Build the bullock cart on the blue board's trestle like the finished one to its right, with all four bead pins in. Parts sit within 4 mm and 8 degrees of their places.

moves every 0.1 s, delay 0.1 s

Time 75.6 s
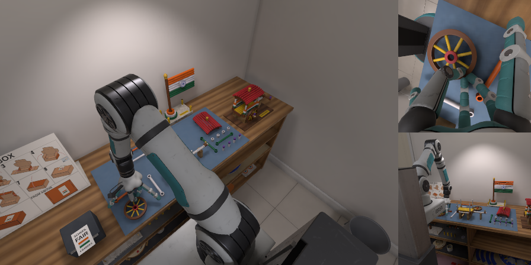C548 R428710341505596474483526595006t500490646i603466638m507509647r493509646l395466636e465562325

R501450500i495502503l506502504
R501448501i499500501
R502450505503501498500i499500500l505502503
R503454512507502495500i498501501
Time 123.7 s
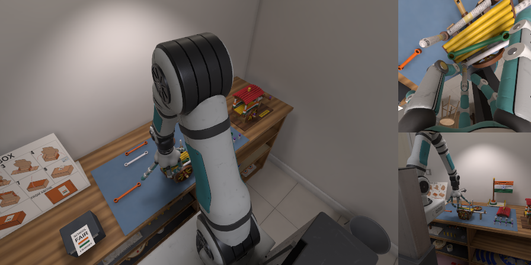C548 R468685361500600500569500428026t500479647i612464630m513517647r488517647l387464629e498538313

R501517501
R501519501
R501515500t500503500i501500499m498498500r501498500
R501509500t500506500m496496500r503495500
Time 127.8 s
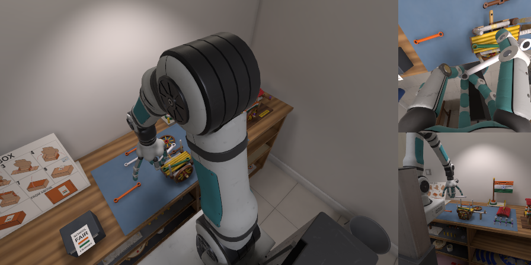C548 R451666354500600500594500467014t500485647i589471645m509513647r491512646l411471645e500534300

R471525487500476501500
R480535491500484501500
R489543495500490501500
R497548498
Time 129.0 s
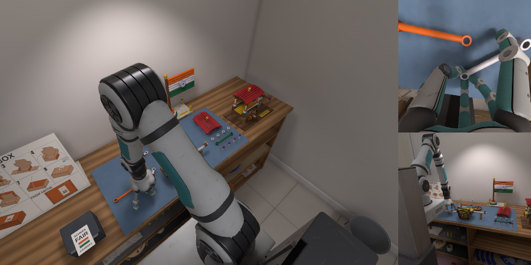C548 R439712349500600500600500500014t500485647i589471645m509513647r491512646l411471645e470556323

Rt500499500m500501500r500501500
R501500500m501501500r500501500
R501500500r499501500
Rt500499500m501501500
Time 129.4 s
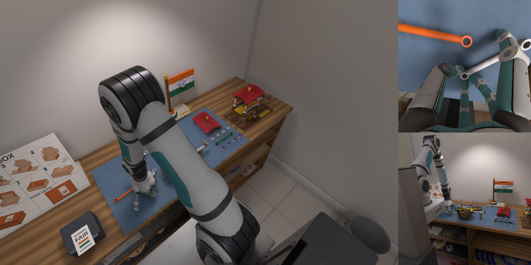C548 R440714349500600500600500500017t500484647i589471645m510514647r490513647l411471645e469557324

Rt500496500m502503500r498503500
hold
Ri509497495m501501500r499502500l491497495
R501497500i516495491l487496492
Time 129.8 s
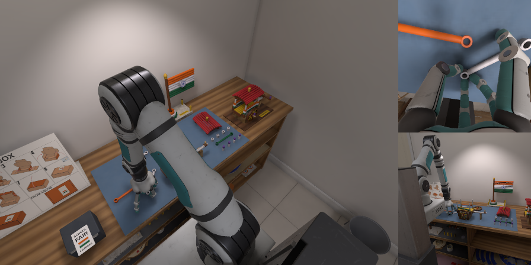C548 R440715349500600500600500500023t500481647i589471645m511516647r489516647l411471645e469558324

R501488500l483495489
R501477500i512496492l486496491
R501466500i509497492l492497495
R502458499l494498495
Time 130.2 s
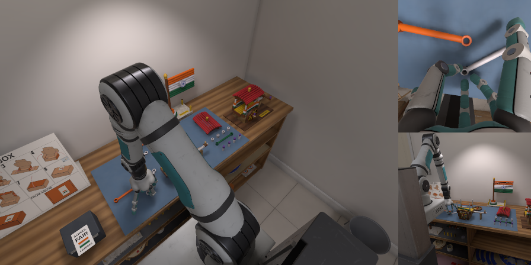C548 R440708349500600500600500500024t500480647i607465634m511516647r488516647l391465633e474551319

R501452500i503499497
R502449501500499500500i502499498
R504450502500495500500l497499497
R508454505499490500500
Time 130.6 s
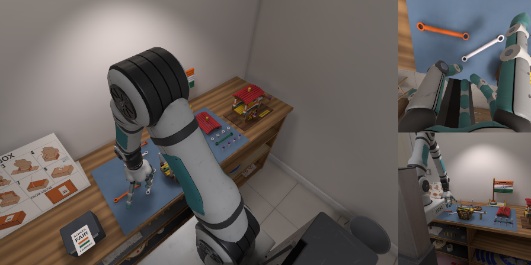C548 R440686349499600501600501502024t500480647i608465633m511516647r488516647l390464632e487540309

R514463510499481499500i504499496
R519472514500474499500l497499497
R522482516500470500500i503499498
R523490517500469500500
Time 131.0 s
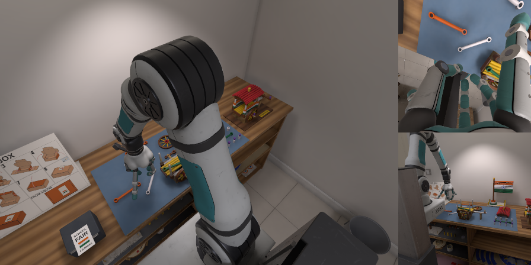C548 R445672353500600500596500528024t500480647i608465633m511516647r488516647l389464631e495536304

R523495517500468499500i504499496
R523497516500468499500i503499497r500499500
R523499516500468500500
R523500516500468500500
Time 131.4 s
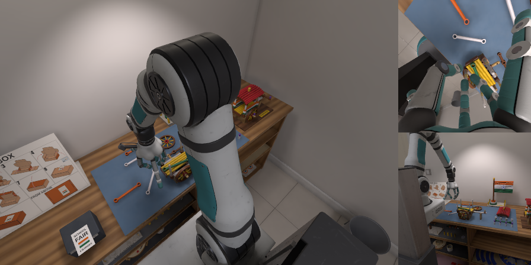C548 R454670360500600500572500569024t500480647i612464630m511516647r488516647l389464631e500535304

R523500516500468499500
R523499517500468499500
R523499517500468500500
R523500516500468500500
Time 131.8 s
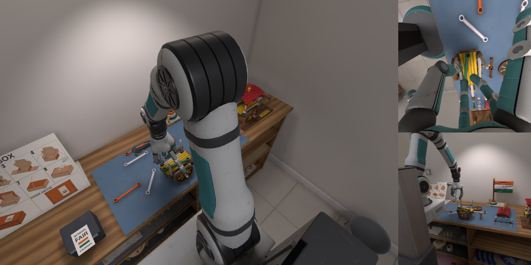C548 R464670368500600500531500595024t500480647i612464629m511516647r488516647l389464631e502535307

R523501516500468500500
R522504516500468500500t500501500m500499500
R521511515500469500500
R519518513500473500500
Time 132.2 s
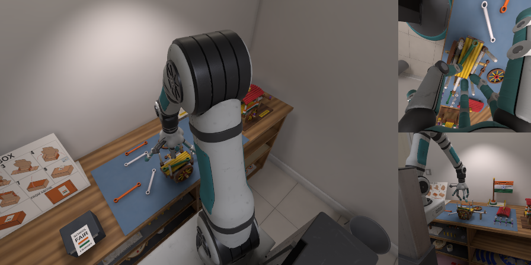C548 R473671375500600499482501598024t500480647i613464629m511516647r488515647l389464631e504536311

R514525509501481500500
R508527505501489500500
R504522502
R501515500
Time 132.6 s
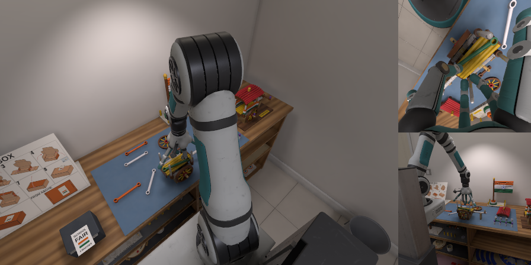C548 R479681380500600499453501588023t500481647i613464629m511516647r488515647l389464630e503540320

R500507499
hold
hold
hold
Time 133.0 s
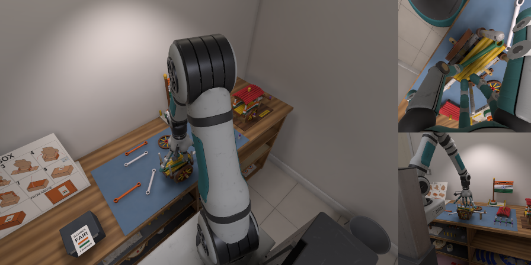C548 R479685380500600500453500588023t500481647i613464629m511516647r488515647l389464630e502542323

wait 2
R502508498500503500500
R503516498501506500500
R502517498501505500500
R502515498500503500500t500503500m498498500r501499500l499499499
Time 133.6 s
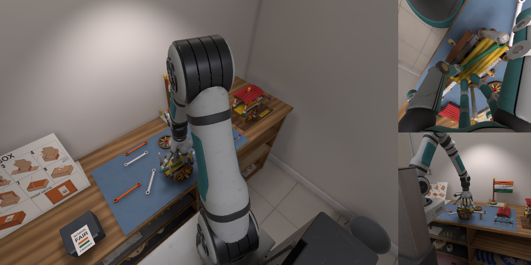C548 R480689380500600500457500590023t500481647i613464629m511516647r488515647l389464630e501543325

R501509499t500506500m496495500r503496500
R501503500t500506500
R501501499t500506499m496495499r504496499l499500499
R501501499t500506499m496495499r504496499
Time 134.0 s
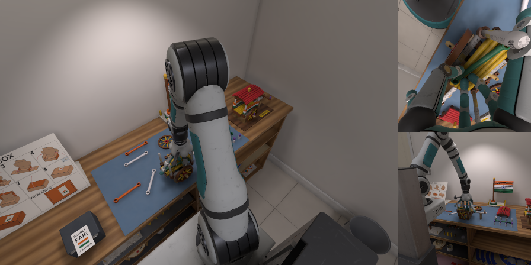C548 R480694379500600500459500591014t500486647i613464629m509512647r490513647l388463630e500545328

Rt500502499m499499499r501499499
Rt500505497i499500501m498497498r501497498
Rt500508495i494502505m497494496r503495496l502501502
Rt500510494m495493495r504493496l505502505
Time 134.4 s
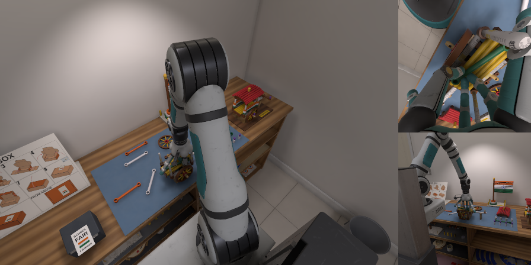C548 R480694380500600500459500591010t500488647i612464630m507510647r492512646l389464631e500545328

R501499499t500509495i494502505l507502506
R500492500i494502505m496493496l507502506
R500484501i494502505l506502504
R500479501i494502504l504501503
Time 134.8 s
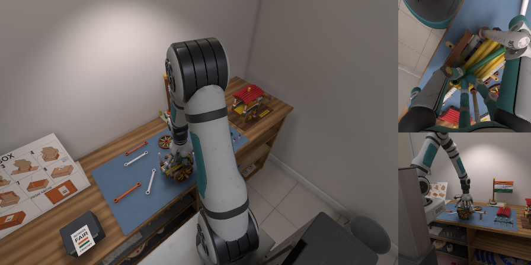C548 R480692380500600500459500591009t500489646i604466636m507510646r492511646l397466637e500544326

R500477500i494502504l504501503
R500470501i493502504l504502503
R501464500i493502504l501501501
R503464498500496500500
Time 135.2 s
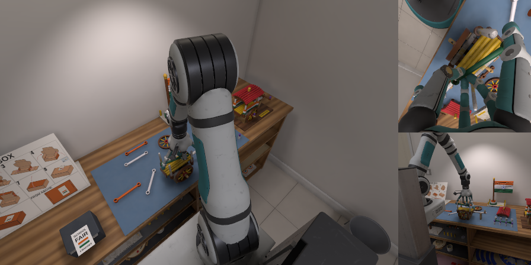C548 R480680380500600500459500591009t500489647i596469641m507510647r492511646l402468641e504539317

R506469497500491500500i495502503
R511476495500486500500
R514484494500483499500
R512494494500485499500
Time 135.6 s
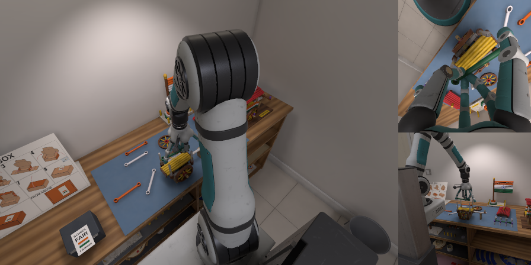C548 R482668379500600501448500585009t500489647i591471644m507510647r492511646l400468640e507535310

R507502496500490500500
R504509498500495500500
R502512499
R501508500
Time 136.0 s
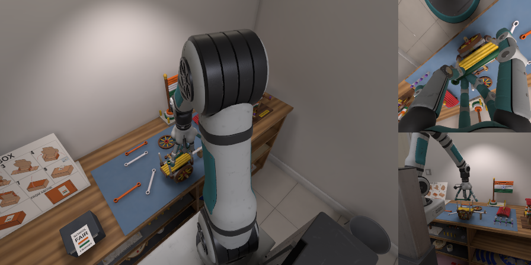C548 R485669377500600501435500576009t500489647i590471645m507510647r492511646l400468640e508535308

hold
Ri499500500m497492495
hold
hold
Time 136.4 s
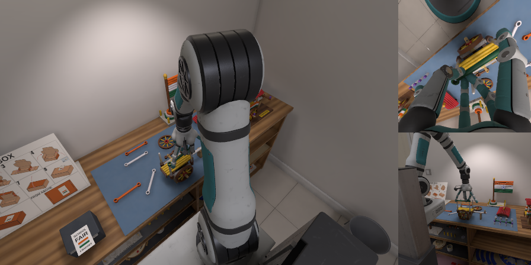C548 R485671377501600501435500576009t500489647i590471645m507510646r492511646l400468640e508535310

hold
hold
hold
R501501499499504500500
R502502500499507501500m497493496r502494497
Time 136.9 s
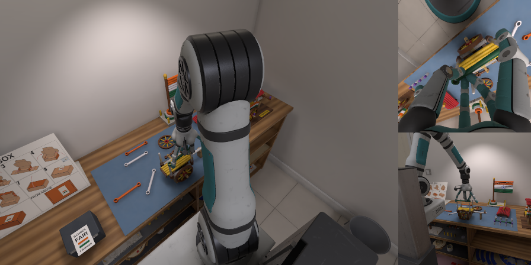C548 R485671377501600501435500576009t500489647i589471645m507510646r492511646l400468640e508535310

R502503500499505501500
R501503499
R501504499
R501505500
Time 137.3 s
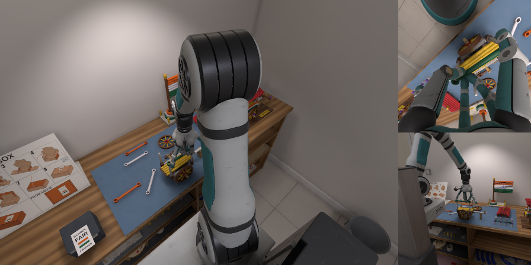C548 R486673377500600499440501580009t500489647i589471645m507510646r492511646l400468640e508536311

R501505500
R501505499
R501506499
R501505499
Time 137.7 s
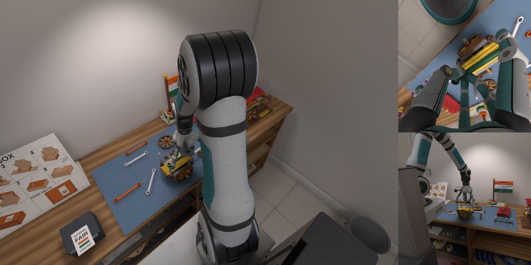C548 R486675377500600499440501580009t500489647i589471645m507510646r492511646l400468640e507537313

hold
R500500499
hold
R501499500
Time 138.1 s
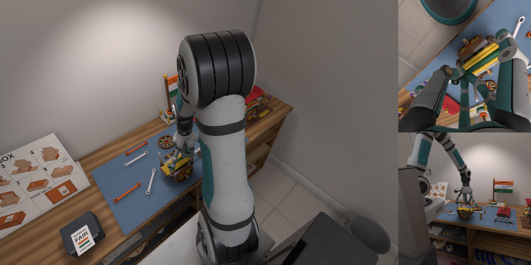C548 R486676377500600499440501580009t500489647i589471645m507510646r492511646l400468640e507537314

hold
hold
hold
R501508499
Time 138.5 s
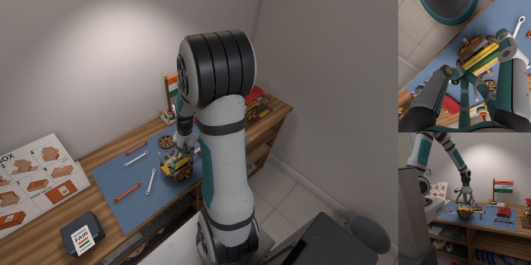C548 R486676378500600499440501580009t500489647i589471645m507510646r492511646l400468640e507537314

R501517499
R501522499
R500523500
R500521500
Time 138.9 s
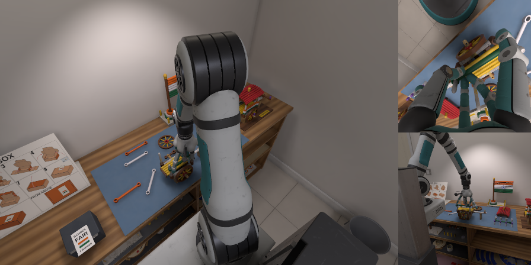C548 R486684377500600499440501580009t500489647i589471645m507510646r492511646l400468640e505539319

R501517499t500507496m498494497r502495497
R501510499t500502499m499498499r501498499
R501503499t500499500m500501500r500501500
R501500499r499501500
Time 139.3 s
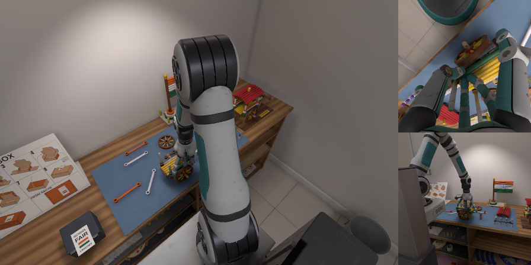C548 R486691377500600499440501580010t500487647i589471645m507510647r492511646l400468640e503543325

R501500499m501501500
Rt500499500r499501500
R501500500t500497500m502502500r498502500
hold
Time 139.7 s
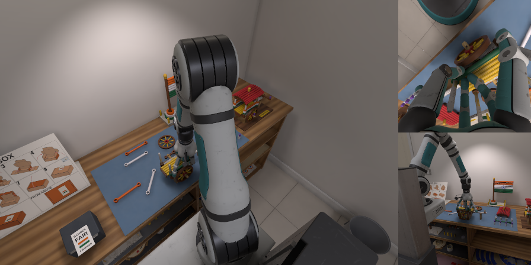C548 R486691377500600499440501580013t500486647i589471645m508512647r491513646l400468640e503543325

Rt500497500i509497495l495498496
Ri513496492m501501500l494498496
Ri513496492
R500496499i512496492l492497493
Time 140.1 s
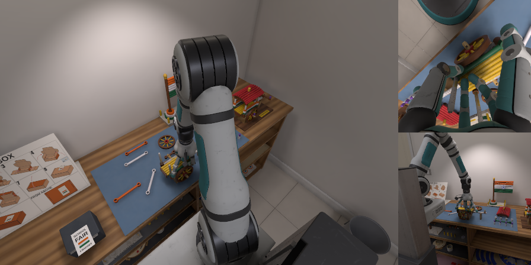C548 R486691377500600499440501580018t500483647i598468640m509513646r490514646l397467638e503543325

R500487499i509497493
R500478499500499500500i508497493l493498494
R497470498500497500500
R491466496500495500500i504499497
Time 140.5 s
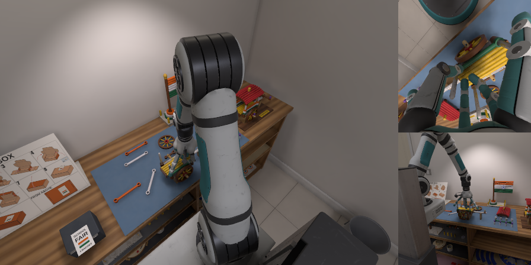C548 R485684377500600499439501579018t500483647i610464631m509513646r490514646l388464630e504541321

R481469494500490500500
R471477491500484500500m501501500
R461486488500479500500
R455494487500476500500t500499499r500501500
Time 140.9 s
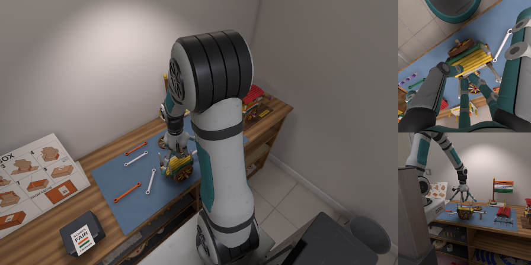C548 R475672374500600500425500566019t500483647i613464629m510514646r490514646l387464629e505536311

R452498486500474501500
R452501485499474501500t500499500m501501500r499501500
R454506486500475501500
R459513488500478501500
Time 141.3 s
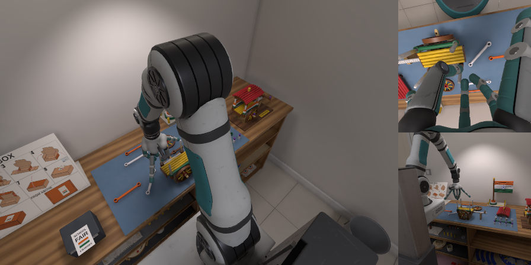C548 R454672368501600500405501532021t500482646i613464629m511515646r489515646l387464629e498537310

R469523490500483501500
R479533493500488501500
R489543496500493501500
R496547498
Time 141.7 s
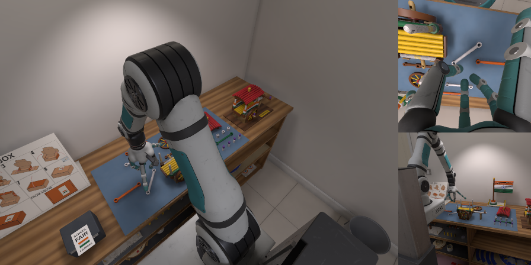C548 R441685364501600500400501509022t500481647i613464629m511515646r489515646l387464629e487543315

R500544500
R502538500500500501500
R502528500
R502517500
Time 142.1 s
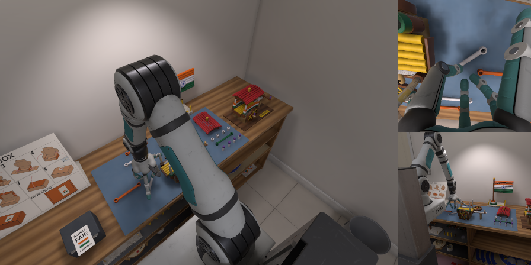C548 R440705363500600499400500507022t500481647i613464629m511515646r489515646l387464629e476554326

hold
R501500500
R501499500
hold
hold
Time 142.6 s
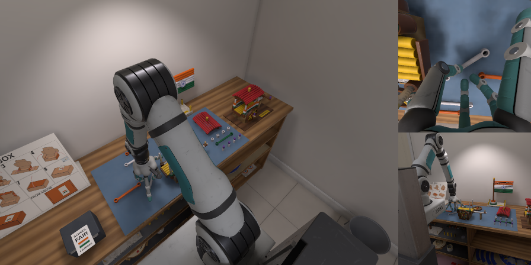C548 R440707364500600500400500507022t500481647i613464629m511515646r489515646l387464629e475555327

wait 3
R501508500
R501516500
R502518499
R502515499t500502500m499499500r501499500
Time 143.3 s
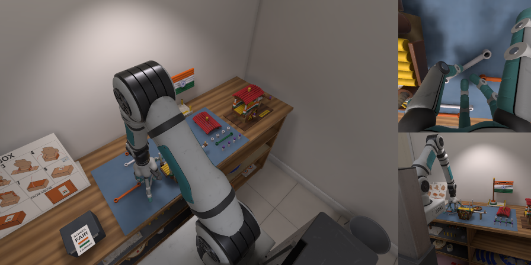C548 R440710364500600500400500507022t500481647i613464629m511515646r489515646l387464629e473558329

R502509500t500505500m497496500r502497500
R501503500t500505500
Rt500505500m497496500r503496500
R501500500t500505500m497496500
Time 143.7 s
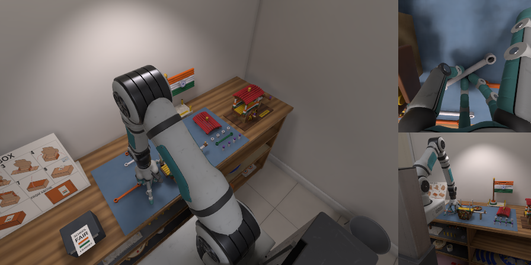C548 R440715363500600500400500507014t500486647i613464629m509512647r491513646l387464629e472561331

Rt500506500m497496500r503496500
R501500500t500502499m499498499r501499499
Rt500505496i499500501m497496496r502496497l501500501
Rt500508494i496501504m496493495r504494496l504501504
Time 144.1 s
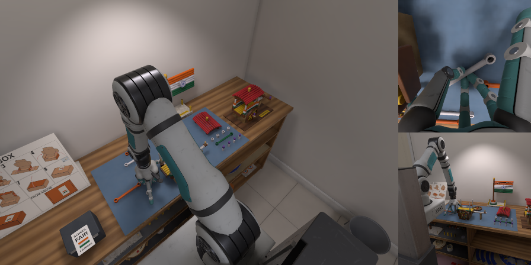C548 R440715364500600500400500507010t500488648i613464629m508511648r492512647l387464629e471561331

R501499500t500509494i492502506m495493495r504494496l508502506
R501490500i493502506m496493496l507502506
R501480500i494502505l506502505
R502470499t500508496i494502505l506502505
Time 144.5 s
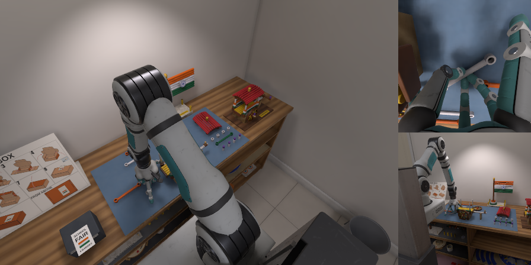C548 R440712364500600500400500507009t500489646i606466635m507511646r492511646l394466635e473558329

R502462499
R501454500500500499500
R501448500
R502446500500501500500
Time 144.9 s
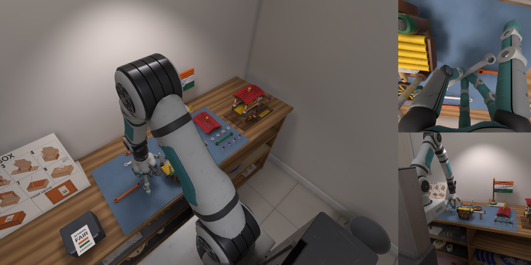C548 R440695364500600500400500507009t500489647i601467640m507510646r493511646l400467640e482547319

R505447501500502500500
R513452503500507500500
R522459504500512500500
R534469506499519500500
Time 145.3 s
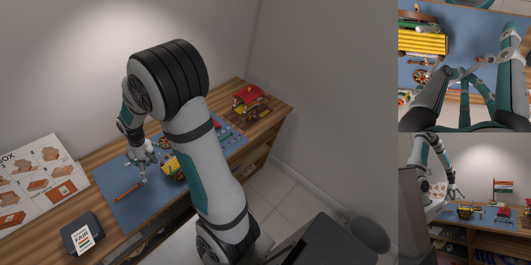C548 R443675364500600501401500513009t500489647i600467640m507510646r493511646l400467640e491539311

R544478509499525500500
R550486510500528500500
R551492510500529499500
R546495509500526499500
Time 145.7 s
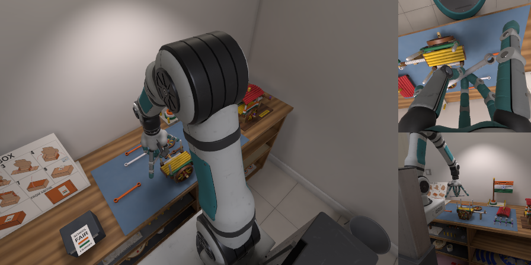C548 R460664368499600500411499546009t500489647i600467640m507510646r493511646l400467640e503534304

R538499507500522499500
R528506505500516499500
R518514503500510499500
R509518502
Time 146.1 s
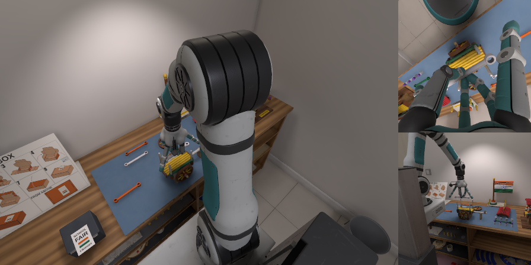C548 R477664371500600500432500573009t500489647i600467640m507510646r493511646l400467640e508533303

R503516500501501500500
R501509499
hold
R500500500
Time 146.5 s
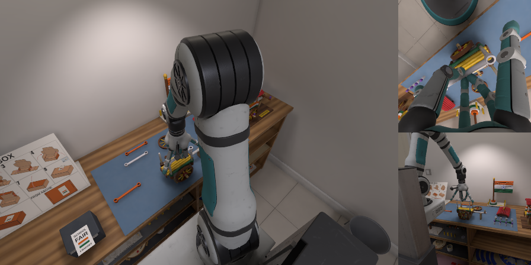C548 R479671372500600500435500576009t500489647i600467640m507510646r493511646l400467640e507534307

hold
R501499500
hold
Rm497493496r502494497
hold
